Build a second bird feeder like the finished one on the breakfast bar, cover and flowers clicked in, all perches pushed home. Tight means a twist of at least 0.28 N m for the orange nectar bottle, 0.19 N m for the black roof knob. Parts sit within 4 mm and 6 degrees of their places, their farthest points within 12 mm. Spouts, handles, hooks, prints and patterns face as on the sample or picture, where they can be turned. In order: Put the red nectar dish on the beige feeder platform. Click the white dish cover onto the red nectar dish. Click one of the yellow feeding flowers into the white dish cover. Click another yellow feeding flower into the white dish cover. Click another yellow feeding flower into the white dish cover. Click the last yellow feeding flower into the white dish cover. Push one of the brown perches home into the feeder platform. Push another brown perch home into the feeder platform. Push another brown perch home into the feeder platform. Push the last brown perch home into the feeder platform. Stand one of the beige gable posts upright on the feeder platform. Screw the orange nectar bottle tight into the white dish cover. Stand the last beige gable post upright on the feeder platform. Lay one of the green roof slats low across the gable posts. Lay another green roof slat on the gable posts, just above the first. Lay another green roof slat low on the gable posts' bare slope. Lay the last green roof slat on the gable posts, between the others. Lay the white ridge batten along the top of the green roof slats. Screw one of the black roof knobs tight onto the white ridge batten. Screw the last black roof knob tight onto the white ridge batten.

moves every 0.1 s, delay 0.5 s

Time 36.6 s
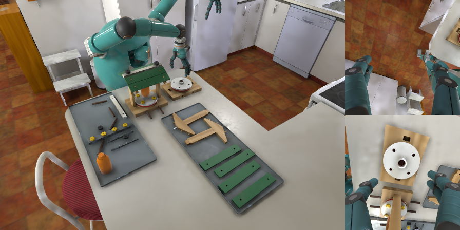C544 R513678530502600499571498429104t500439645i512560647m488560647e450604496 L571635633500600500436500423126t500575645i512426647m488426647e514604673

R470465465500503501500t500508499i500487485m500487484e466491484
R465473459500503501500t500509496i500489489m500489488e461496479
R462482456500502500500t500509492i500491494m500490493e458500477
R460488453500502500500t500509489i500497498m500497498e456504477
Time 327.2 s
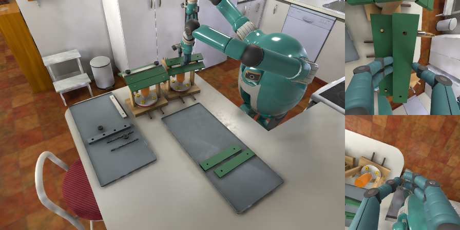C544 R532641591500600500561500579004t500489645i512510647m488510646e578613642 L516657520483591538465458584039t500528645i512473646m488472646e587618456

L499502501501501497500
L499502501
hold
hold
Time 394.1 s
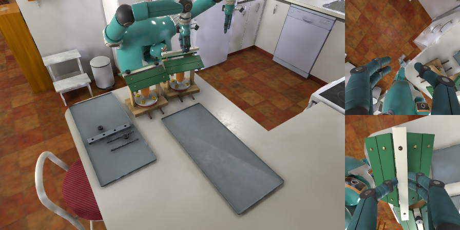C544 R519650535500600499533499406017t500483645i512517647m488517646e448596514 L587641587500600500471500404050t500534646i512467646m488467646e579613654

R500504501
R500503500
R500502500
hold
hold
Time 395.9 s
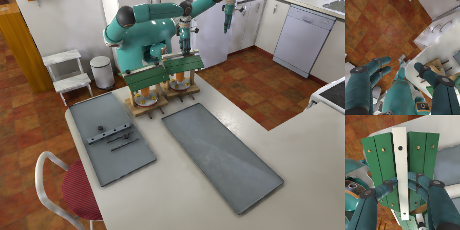C544 R519655537500600499532499405017t500483645i512517647m488517646e449598513 L587641586500600500471500404050t500534646i512467646m488467646e579613654

R500504500t500499500i500501500m500501500
R500504500t500498500i500502500m500502500
Rt500497500i500503500m500503500
Rt500496500i500504500m500504500
Rt500493500i500507500m500506500
R500498500
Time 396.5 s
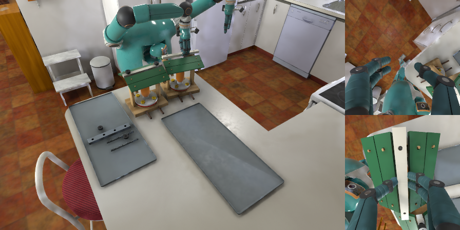C544 R519656537500600499532499405017t500483645i512517647m488517646e449598513 L587641586500600500471500404050t500534646i512467646m488467646e579613654

R499493499500501500500
R498486496m500502500
R492476487500504500500
R484469477500507500500e479487499
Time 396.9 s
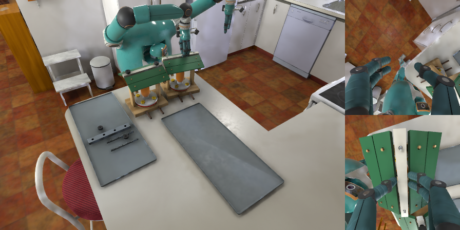C544 R519657537500600499532499405024t500479646i512520647m488520646e449598512 L587641586500600500471500404050t500534646i512467646m488467646e579613654

R475468465500511500500
R469472457500513500500
R465481451501514500500
R464488448500514500500
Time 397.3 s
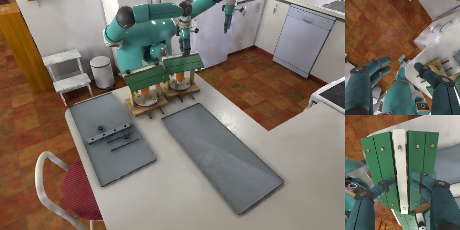C544 R519654536500600499532499405035t500474646i512525647m488525646e448597513 L587641586500600500471500404050t500534646i512467646m488467646e579613654

R463496447500514501500e464504487
R463501448500513501500e465505489
R463506447499513500500
R463513447499514500500
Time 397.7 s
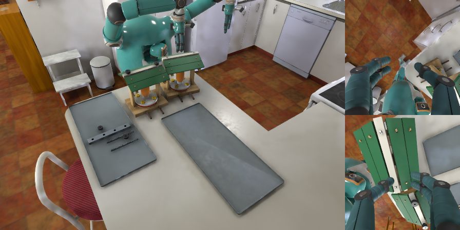C544 R509641522500600499517499402035t500474646i512526647m488525646e437593510 L587641587500600500471500404050t500534646i512467646m488467646e579612654

R463516448500514500500
R464519450500514501500
R465523451500514501500e476514493
R466526452499514500500e479513494
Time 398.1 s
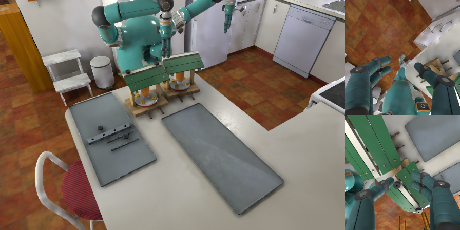C544 R493638500500600500497500400035t500474646i512526647m488525646e420595504 L587641586500600500471500404050t500534646i512467646m488467646e579612654

R466529452499514500500e480517493
R467533454499514500500e484517493
R469538456500513500500
R472539460500513500500
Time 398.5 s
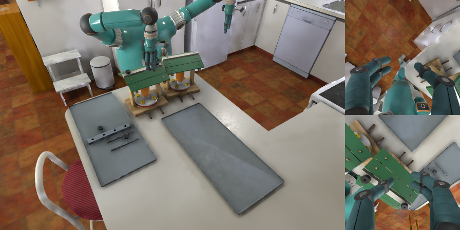C544 R477645477500600501476500403035t500474646i512526647m488525646e407602498 L587641586500600500471500404050t500534646i512467646m488467646e579612654

R474545463500514500500
R477549466499514500500
R478553469499514500500
R480554473499514500500e500522492
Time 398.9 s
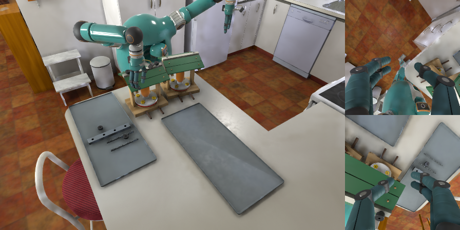C544 R462658457500600500456500410035t500474646i512526647m488525646e399609495 L587641587500600500471500404050t500534646i512467646m488467646e579613654

R483554476499513500500e503522492
R486550480499511500500e505522492
R490538487500507500500
R495522493
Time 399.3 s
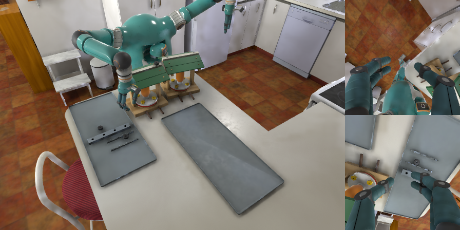C544 R450677441500600501439501421035t500474646i512526647m488525646e397619492 L587641586500600500471500404050t500534646i512467646m488467646e579612654

R499509498499501500500
R500503499
hold
hold
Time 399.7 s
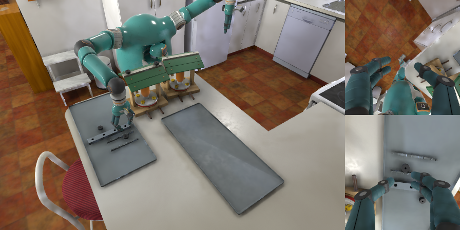C544 R442700430499600501425500434035t500474646i512526647m488525646e398629488 L587641586500600500471500404050t500534646i512467646m488467646e580613654

R501505500501499499500
R503511500
R504517500500499500500
R504520500500499500500
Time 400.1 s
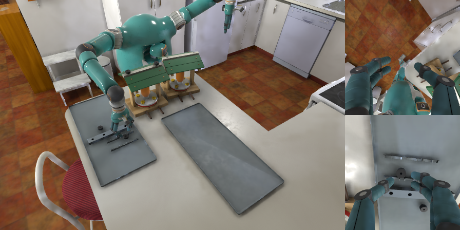C544 R441706428499600500423499437035t500474646i512526647m488525646e398631487 L587641587500600500471500404050t500534646i512467646m488467646e579613654

R502516500
R501509500
hold
R500501500
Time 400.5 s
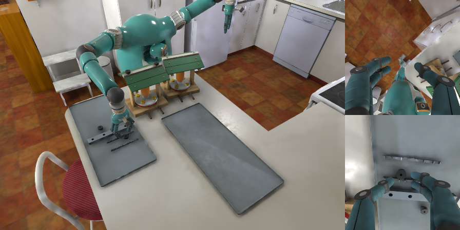C544 R442708428500600501423501436035t500474646i512526647m488525646e399633487 L587641587500600500471500404050t500534646i512467646m488467646e579613654

hold
hold
Rt500509500i500491500m500492500
Rt500502500i500498500m500499500
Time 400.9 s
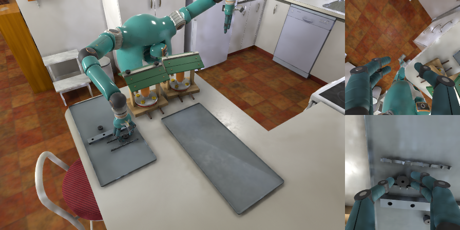C544 R443714428500600501424500435035t500474646i512526647m488525646e400636486 L587641586500600500471500404050t500534646i512467646m488467646e579613654

Rt500507498i500495499m500495499
Rt500506500i500494500m500495500
Rt500505500i500495500m500496500
Rt500503501i500496501m500496501
Rt500502499i500498499m500498499
Rt500508497i500494498m500494498
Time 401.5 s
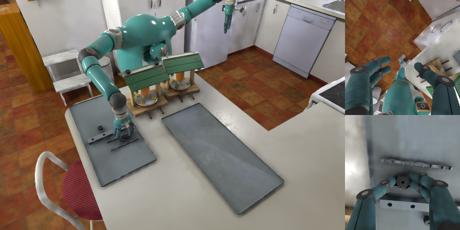C544 R443715428500600501424500435026t500478646i512521647m488522646e400636486 L587641586500600500471500404050t500534646i512467646m488467646e579613654

Rt500514494i500490496m500490496
Rt500514494i500490496m500489496
Rt500515494i500489496m500488496
hold
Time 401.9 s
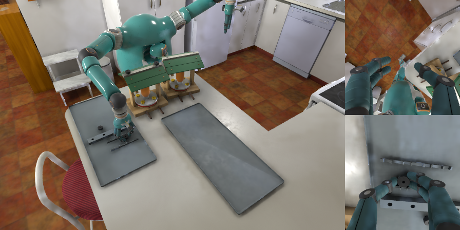C544 R443715428500600501424500435020t500482646i512518647m488520647e400636486 L587641587500600500471500404050t500534646i512467646m488467646e579613654

hold
R500493500500499500500
R501484501500498500500
R505470506500494500500
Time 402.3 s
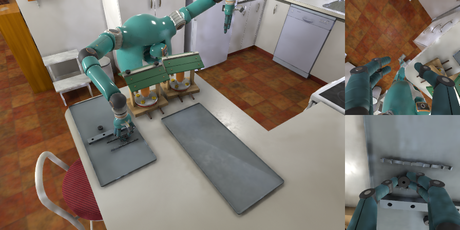C544 R443715428500600501424500435017t500483645i512516646m488519646e400636486 L587641586500600500471500404050t500534646i512467646m488467646e579613654

R509459512500488500500
R514450517500482500500e496473508
R517446522500478500500
R521445525500475500500
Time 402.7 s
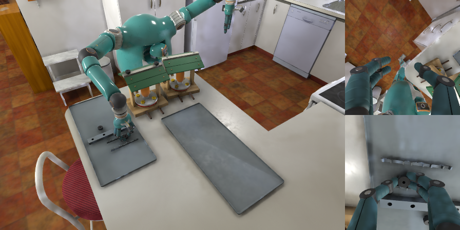C544 R443714428500600501424500435017t500484645i512516646m488519646e400636486 L587641586500600500471500404050t500534646i512467646m488467646e579613654

R522447527500474500500
R524449530500474500500
R526452533500474500500
R529456536501474500500
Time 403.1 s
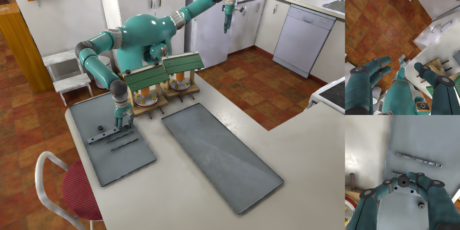C544 R446697433500600500436500423017t500484645i512516646m488519646e398627488 L587641586500600500471500404050t500534646i512467646m488467646e579613654

R531460538501474500500e515480507
R534463540500474500500e519480507
R535466543500474500500e521482507
R536470545500474501500e523485507
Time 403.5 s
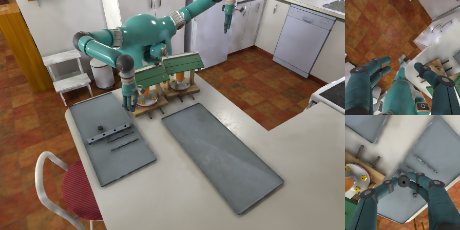C544 R456674444501600500469500405017t500484645i512516646m488519646e398618492 L587641586500600500471500404050t500534646i512467646m488467646e579612654

R537472545500474500500e527484508
R539477547501474500500
R539479548501473500500
R539482548500474500500
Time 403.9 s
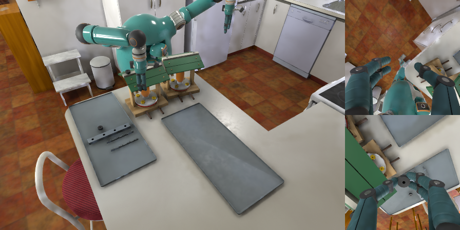C544 R469656460501600500508500400017t500484645i512516646m488519646e404609495 L587641586500600500471500404050t500534646i512467646m488467646e579612654

R540486549500474500500
R541491549500474500500e539490516
R541494549500474500500
R541498550500474500500
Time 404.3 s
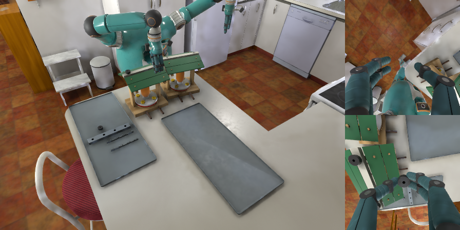C544 R485644480500600500545500411017t500484645i512516646m488519646e415603498 L587641586500600500471500404050t500534646i512467646m488467646e579612654

R540502550500474500500
R540507549500474500500
R540511548501475499500e541503525
R536515544501477499500e536506523
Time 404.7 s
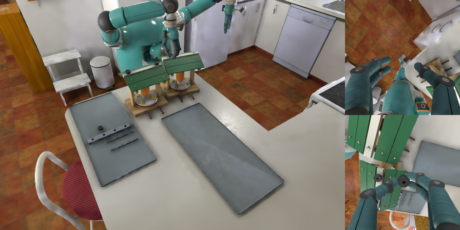C544 R502638501500600500576500435017t500484645i512516646m488519646e431599503 L587641586500600500471500404050t500534646i512467646m488467646e579613654

R529518537500480500500t500513495m500487496e530510519
R519518523500487500500e520511510
R509512511500494499500e508505504
R502507502
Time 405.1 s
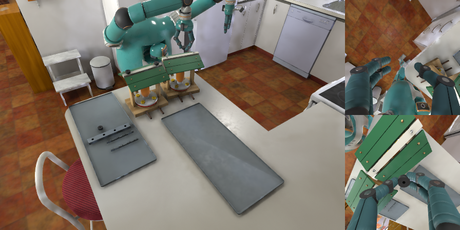C544 R520639522500600499595500469017t500484645i512516646m488519646e449599512 L587641586500600500471500404050t500534646i512467646m488467646e580613654

hold
R500501500
hold
R500500500500499500500
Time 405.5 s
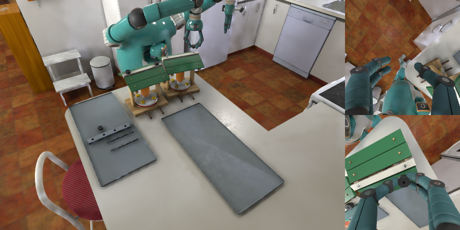C544 R533645538500600500600500498017t500484645i512516646m488519646e462602520 L587641587500600500471500404050t500534646i512467646m488467646e579612654

R500502502500497500500
R500505505500494500500
R500508508500490501500
R500510509500489501500
